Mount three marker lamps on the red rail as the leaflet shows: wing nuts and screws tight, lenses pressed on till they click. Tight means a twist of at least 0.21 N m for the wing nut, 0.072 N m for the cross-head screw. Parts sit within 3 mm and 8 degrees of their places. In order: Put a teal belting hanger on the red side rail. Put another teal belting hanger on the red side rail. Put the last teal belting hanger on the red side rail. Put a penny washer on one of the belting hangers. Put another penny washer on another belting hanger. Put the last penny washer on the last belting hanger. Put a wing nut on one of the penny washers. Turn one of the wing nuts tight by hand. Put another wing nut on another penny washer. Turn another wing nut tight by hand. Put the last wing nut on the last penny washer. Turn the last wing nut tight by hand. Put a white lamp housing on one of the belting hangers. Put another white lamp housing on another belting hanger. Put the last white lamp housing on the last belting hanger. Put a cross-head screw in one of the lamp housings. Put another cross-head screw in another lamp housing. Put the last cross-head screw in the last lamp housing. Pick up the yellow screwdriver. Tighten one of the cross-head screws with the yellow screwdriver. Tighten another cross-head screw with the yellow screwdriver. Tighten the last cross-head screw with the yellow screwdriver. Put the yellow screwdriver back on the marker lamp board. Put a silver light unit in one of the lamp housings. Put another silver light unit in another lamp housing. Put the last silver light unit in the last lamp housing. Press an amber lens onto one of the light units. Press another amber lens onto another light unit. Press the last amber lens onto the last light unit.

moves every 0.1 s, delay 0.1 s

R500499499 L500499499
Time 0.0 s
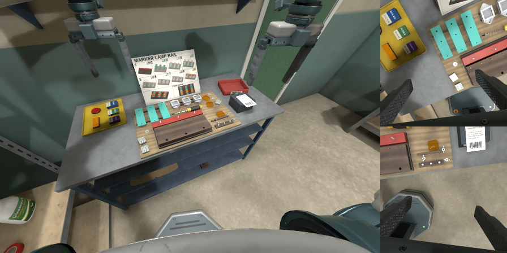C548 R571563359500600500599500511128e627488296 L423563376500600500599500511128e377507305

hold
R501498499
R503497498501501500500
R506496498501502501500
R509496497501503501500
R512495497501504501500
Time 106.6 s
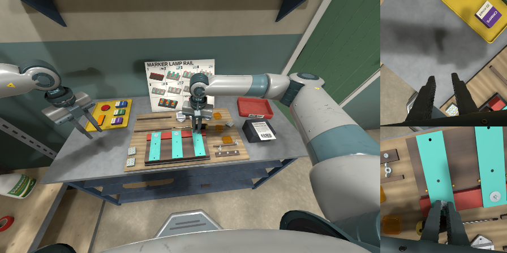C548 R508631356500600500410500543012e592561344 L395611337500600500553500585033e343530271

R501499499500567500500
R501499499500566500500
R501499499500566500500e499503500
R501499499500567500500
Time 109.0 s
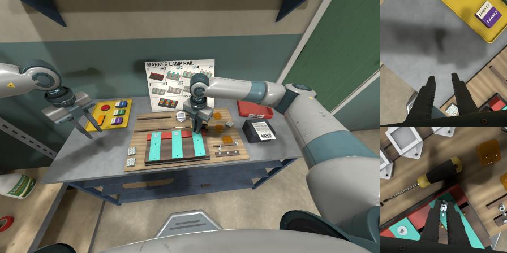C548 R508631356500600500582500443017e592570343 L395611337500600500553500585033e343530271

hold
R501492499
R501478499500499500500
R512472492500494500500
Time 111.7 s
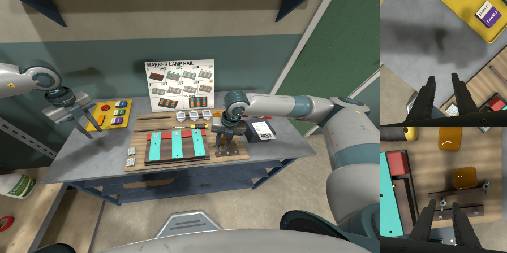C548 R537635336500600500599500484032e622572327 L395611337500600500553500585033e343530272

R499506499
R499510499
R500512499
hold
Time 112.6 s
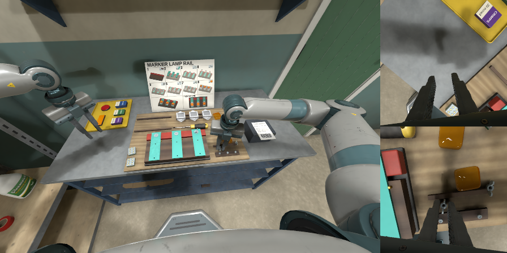C548 R537639336500600500599500484016e621575327 L395611337500600500553500585033e343530272

hold
hold
hold
hold
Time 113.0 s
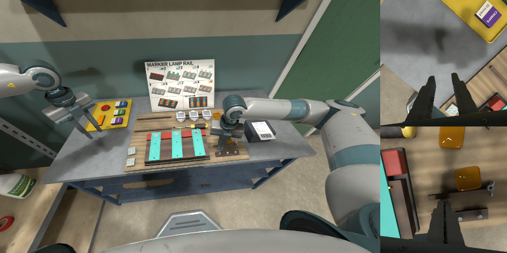C548 R537639336500600500599500484001e621575327 L395611337500600500553500585033e343530272

hold
R501483499
R500466500500499500500
R494453501500494501500
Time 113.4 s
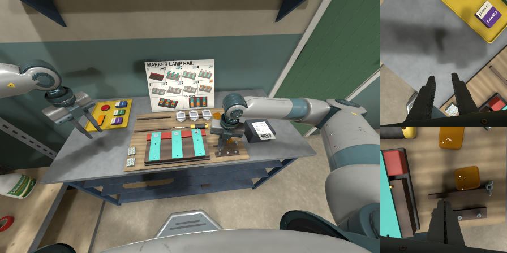C548 R537636336500600500599500484001e621574327 L395611337500600500553500585033e342530272

R486452501500486500500
R475465503500470500500
R466480505500454499500e464486525
R459492506500444500500
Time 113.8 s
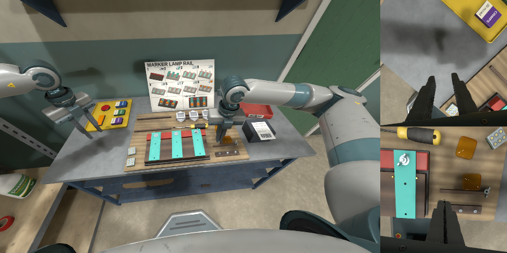C548 R531621337500600500600500509001e617565332 L395611337500600500553500585033e342530272

R456497507500441500500
R455499506500440500500
R454499507501440500500
R454499507501440501500
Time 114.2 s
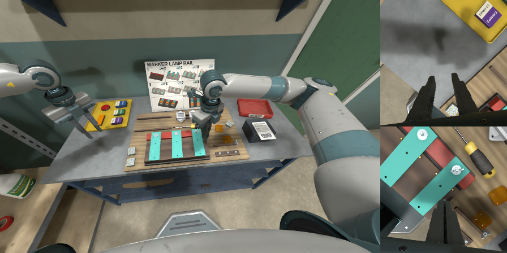C548 R512620340501600499559500581001e596563343 L395610337500600500553500585033e343530272

R454499507501440501500
R454499507501440501500
R454499507501440501500e455493511
R455499507501441501500
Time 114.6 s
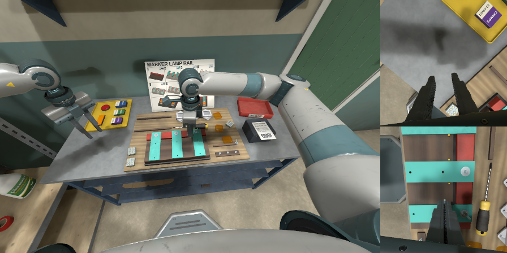C548 R497620343500600500496500600001e583562347 L395610337500600500553500585033e343530271

R455499507501441501500
R455499507501440501500
R454499506501440500500
R454499507501440500500
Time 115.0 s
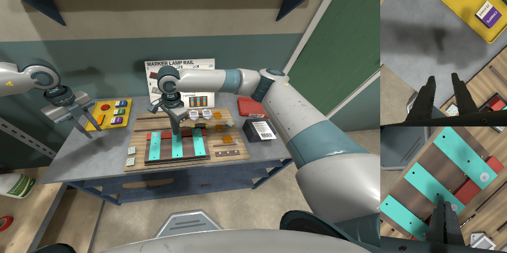C548 R478619346500600500422500563001e563559350 L395610337500600500553500585033e343530271

R454498507501440501500
R455499507500440501500
R457500506500443501500
R467508505501456501500e468498496
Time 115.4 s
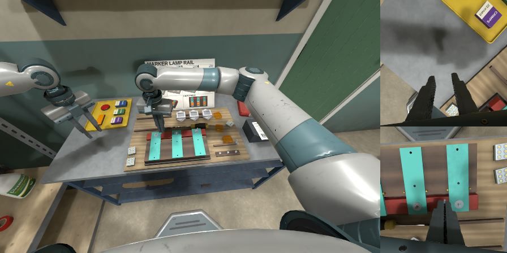C548 R463619349501600499400501501001e550558350 L395610337500600500553500585033e343530271

R479514503501471501500e478505496
R491513501501485501500e492505498
Re496505499
hold
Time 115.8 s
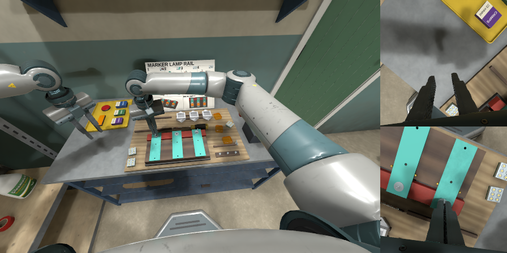C548 R456625350500600500406500466001e541560348 L396611337500600500553500585033e343530272

hold
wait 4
R502499499
hold
hold
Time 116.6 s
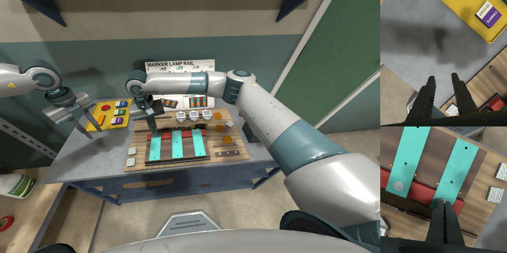C548 R456625350500600500406500466001e541560348 L396611337500600500553500585033e343530272

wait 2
R501499500
R501500501500501500500
R501502501
R501504500
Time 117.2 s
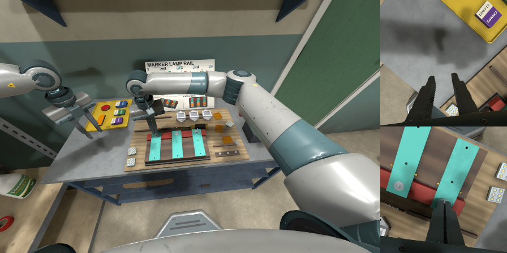C548 R456625350500600500406500466001e541560348 L396611337500600500553500585033e343530272

R501505499
R501505499
R501503499
R501503499
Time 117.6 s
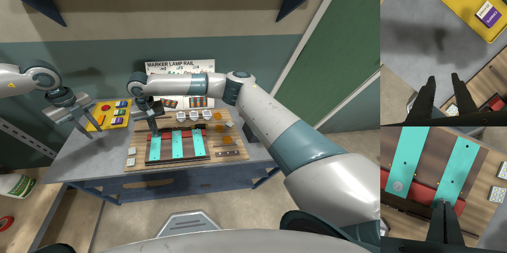C548 R456627350500600500406500467001e541561348 L396611337500600500553500585033e343530272

hold
hold
hold
R501499498500523500500
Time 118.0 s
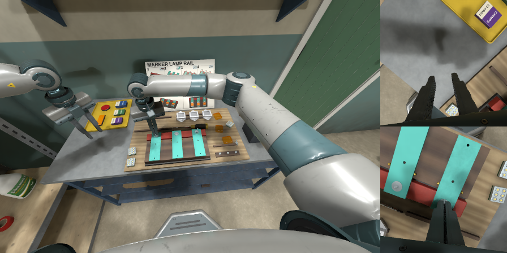C548 R456628350500600500406500467001e541561348 L396611337500600500553500585033e343530271

R501499499500547500500
R501499499500563501500
R501499499500567501500
R501499499500568500500e499506499
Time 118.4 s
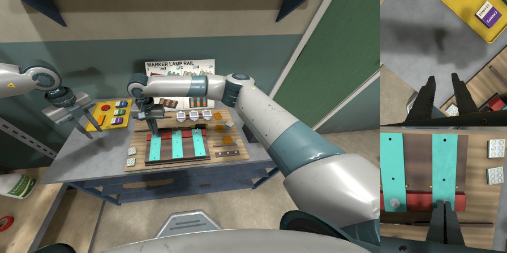C548 R456628351500600500403500523001e541564348 L396611337500600500553500585033e343530272

R501499499499567500500
R501499498499567500500
R502499498500567500500
R502499498500567500500
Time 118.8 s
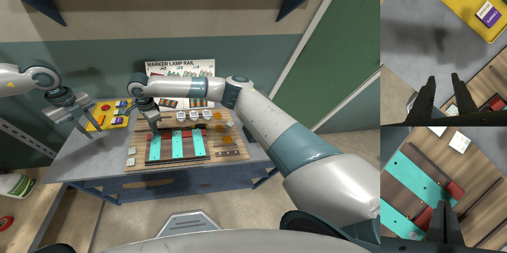C548 R456627351500600500454500589001e541566347 L396611337500600500553500585033e343530271

R502499498499567501500e499507499
R502499498499567501500
R502499498499568501500
R502499498500568501500
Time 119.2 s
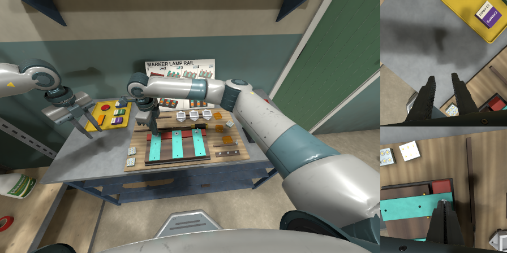C548 R456627351500600500526500597001e541568347 L396611337500600500553500585033e343530271

R502499498500567501500
R501499498500549500500e500498500
R501500498500506500500e501474504
R501501498500464500538e503468505
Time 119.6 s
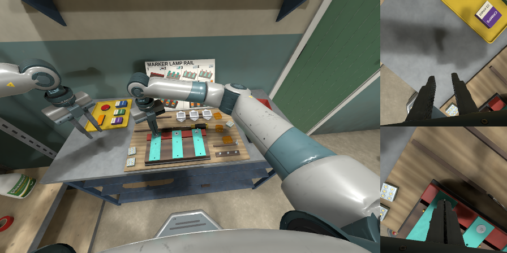C548 R456627351500600500587500548001e540571346 L396611337500600500553500585033e343530271

R502502498500440500500
R502503498500433500500
R501501499500433500500
R501501500500433500500
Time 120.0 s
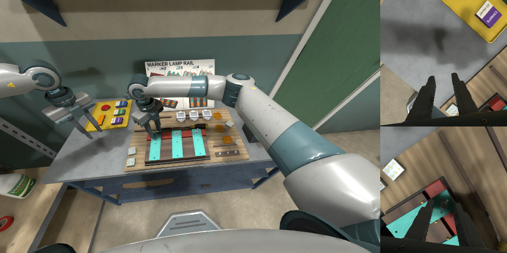C548 R456629350500600500537500593039e541563348 L396611337500600500553500585033e343530272

R501501500501433500500e497496500
R501501499501433500500
R501500499501433500500
R501500499500433500500e497496500
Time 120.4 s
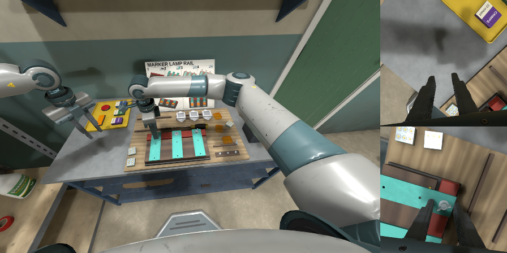C548 R456630350500600500454500589039e541561348 L396611337500600500553500585033e343530272

R501499499500433500500
R501499499500433500500
R501499499500433500500
R501499499500433500470e498496500
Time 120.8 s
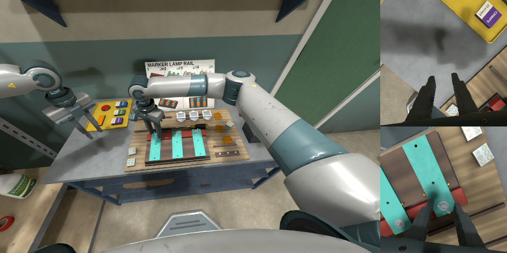C548 R456630350500600500403500524039e541560348 L396611337500600500553500585033e343530272

R501499499500462500500
R501499500500508500500
R501499500501546501500
R501499500501563501500e500503500
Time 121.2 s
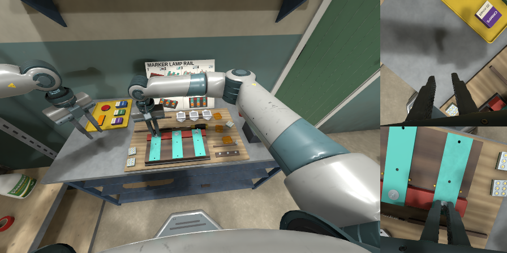C548 R456630350500600500401500486012e541559348 L396611337500600500553500585033e343530272

R501499500500567500497
R502499500500568500500
R502499500500568500500
R502499499500567500500e498505499
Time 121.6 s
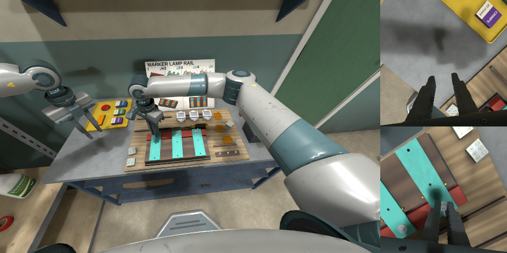C548 R456629350500600500430500571012e541561348 L396611337500600500553500585033e343530272

R502499499500567500500
R502499499500567500500
R503499499500567500500e497506499
R503499498499567500500
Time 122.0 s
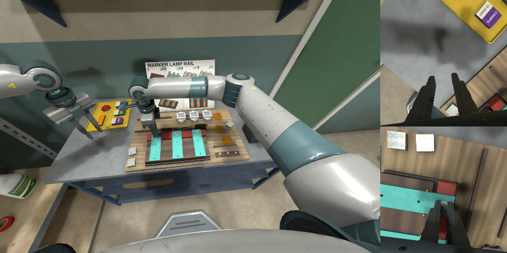C548 R456630351499600501507499600012e541564348 L396611337500600500553500585033e343531272

R503499498499567500500e497506499
R503499498499567500500
R502499497499562500528
R502499497499525500500
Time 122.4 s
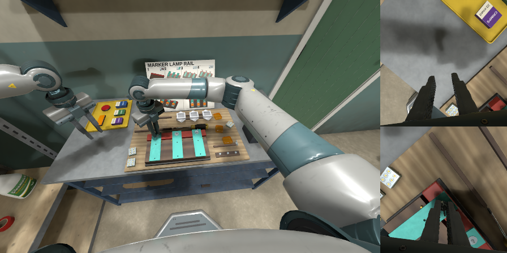C548 R456630351499600501580500560012e541566347 L396611337500600500553500585033e343530272

R502499497499479500500e498495501
R501499499500447500500
R501499500500435500500
R501499499500433500500
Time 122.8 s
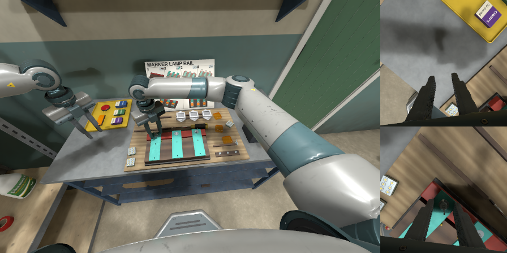C548 R456629351500600500563500578040e541563348 L396610337500600500553500585033e343530272

R501499499500433500500
R501499499501433500500
R501499499501433500500e496494500
R501499499501433500500
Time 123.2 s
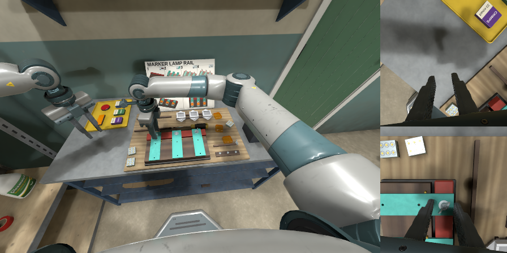C548 R456629351500600500482500598040e541562348 L396610337500600500553500585033e343530272

R501499499500433500500
R501499499500433500500
R501499499500433500500e498495500
R501499499501433500500
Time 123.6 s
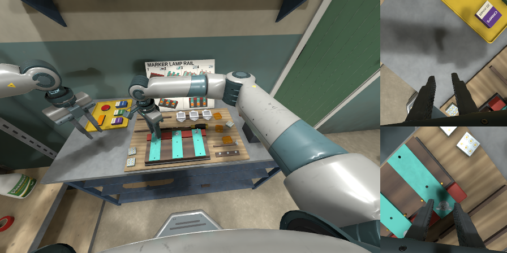C548 R456630351500600500414500551040e541560348 L396611337500600500553500585033e343530272

R501499499501433500500
R501499499500447500469
R501498499500489500500
R501499500500532501500e499502500
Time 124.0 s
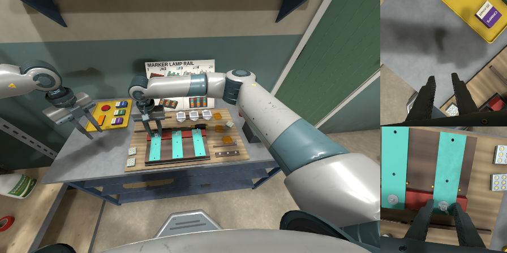C548 R456630350500600500402500480020e541560348 L396611337500600500553500585033e343531272

R501499499500558501500
R501499499500566500500
R501499499500568500500e497504499
R502499499500568500500
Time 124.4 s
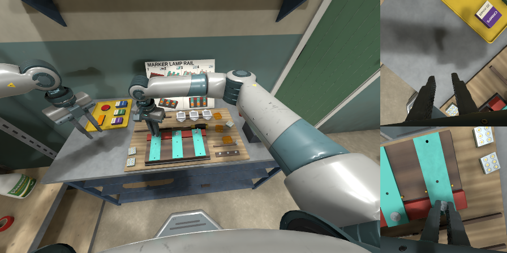C548 R456630350500600500412500547012e541561348 L396611337500600500553500585033e343530272

R502499499500567500500
R502499499499567500500e499503500
R502499499499567500500
R502499499499567500500
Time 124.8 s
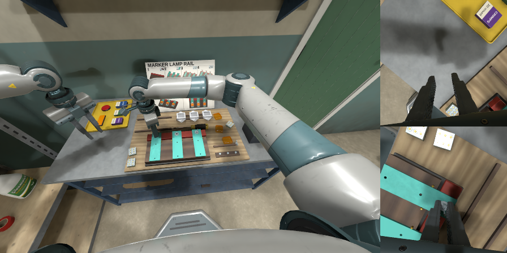C548 R456630351500600500467500595012e541562348 L396611337500600500553500585033e343530272

R502499498500567500500
R502499498500567500500
R502499498499567500500
R502499498499567500500
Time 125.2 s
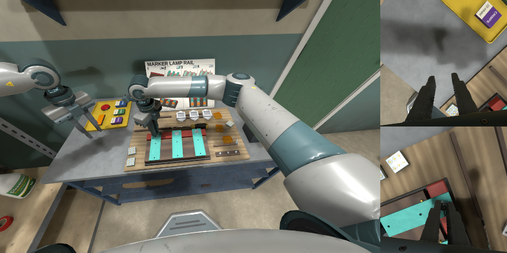C548 R456629351499600501550500587012e541563348 L396610337500600500553500585033e343530271

R502499497499555500500e498504499
R502499497499532500500
hold
hold
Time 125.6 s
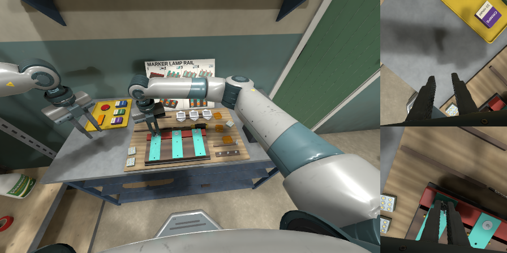C548 R456630351500600501594500535012e541565348 L396610337500600500553500585033e343530271

hold
R501499499500500500500
hold
hold
hold
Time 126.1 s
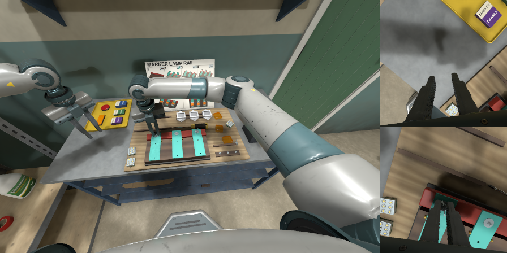C548 R456630351500600501594500533012e541565348 L396610337500600500553500585033e343530272

R501499498499478500528
R502499497500456500500
R502499498500440500500
R501499498500436500500
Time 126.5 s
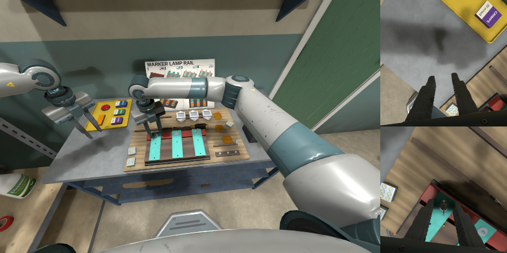C548 R456630351500600500571500570040e541564348 L396610337500600500553500585033e343530272

R501499499500434500500e498491501
R500498499500433500500
R501498500501433500500
R501498499501433500500
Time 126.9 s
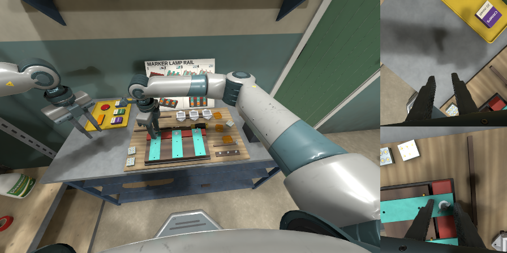C548 R456629351500600500506500600040e541561348 L396610337500600500553500585033e343530271

R501499499500433500500
R501499499500433500500e499494500
R501499499500433500500
R501499499501433500500
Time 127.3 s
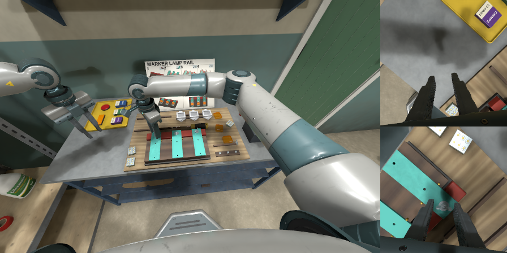C548 R456629350500600500421500562040e541559348 L396610337500600500553500585033e343530272

R501499499501433500500
R501499499500433500500
R501499500500444500469
R501499499500485500500e500498500
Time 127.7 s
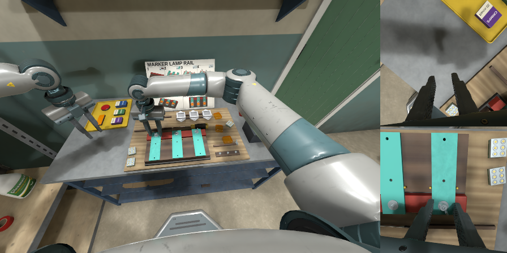C548 R456630350500600500401500485025e541559348 L396610337500600500553500585033e343530272

R501499499500529501500
R501499499500557501500
R501499499500565500500
R501499499500567500500e497505499
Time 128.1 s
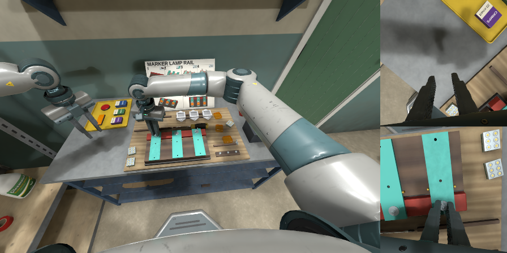C548 R456629350500600500406500535012e541559348 L396610337500600500553500585033e343530271

R501499499500567500500
R502499499500568500500
R502499499500567500500e499505499
R502499499500567500500
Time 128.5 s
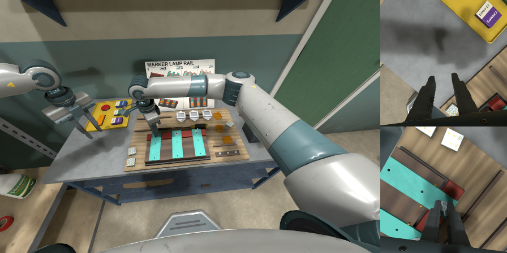C548 R456630351500600500456500590012e541561348 L396611337500600500553500585033e343530272

R502499498500567500500
R502499498499568500500e500504500
R502499498499567500500
R502499498499567500500
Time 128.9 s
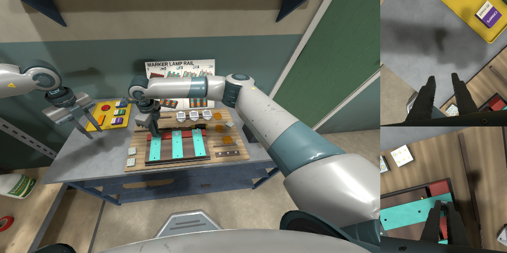C548 R456629351500600500539500592012e541562348 L396610337500600500553500585033e343530272

R502499498500567500500
R502499498500546500528
R502499498500501500500
R501499498499461500500
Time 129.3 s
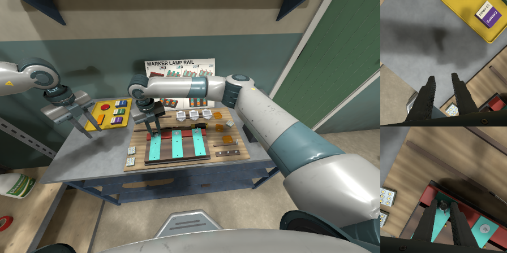C548 R456629351500600501587500550040e541564348 L396610337500600500553500585033e343530271

R501499499500439500500e498495500
R501499499500434500500
R501499499500433500500
R501499499500433500500e497494500
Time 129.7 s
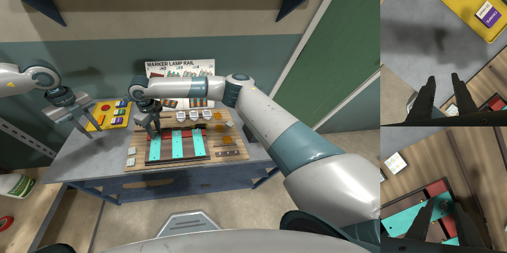C548 R456630350500600500525500597040e541563348 L396611337500600500553500585033e343530272

R501499499500433500500
R501498500501433500500
R501499499501433500500
R501498499500433500500
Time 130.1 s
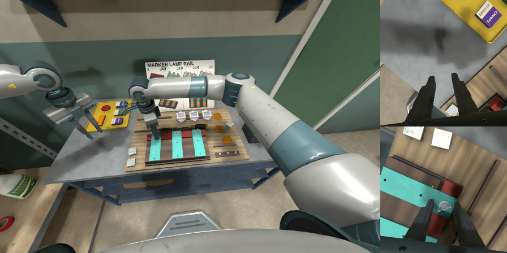C548 R456631350500600500443500582040e541562348 L396611337500600500553500585033e343531272

R501499499500433500500e500493501
R501499499500433500500
R501499499500433500500
R500498499500434500469
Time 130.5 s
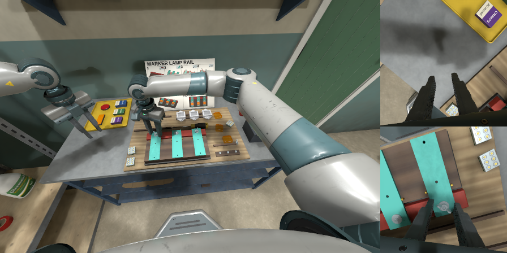C548 R456628350500600500401500511040e541557348 L396609337500600500553500585033e343530271

R501499499500466501500
R501499499500513501500
R501499500500549501500e499501500
R501499499500563500500
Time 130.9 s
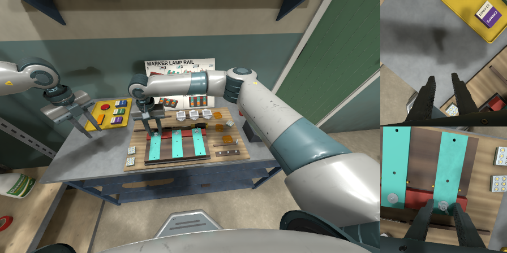C548 R456628350499600500400499507012e541558348 L396609337500600500553500585033e343530271

R501499499500566500500
R501499499500567500500
R502499499500567500500
R502499499500567500500e499504499
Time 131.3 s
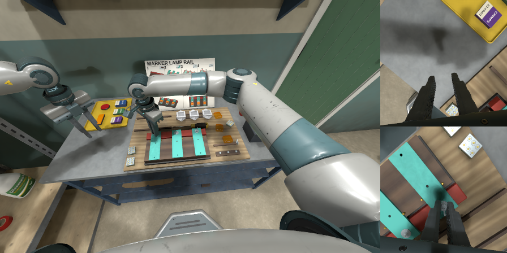C548 R456628350500600500431500572012e541559348 L396609337500600500553500585033e343530271

R502499499500567500500
R502499499499568500500
R502499498499568500500
R502499498499567500500e498506499
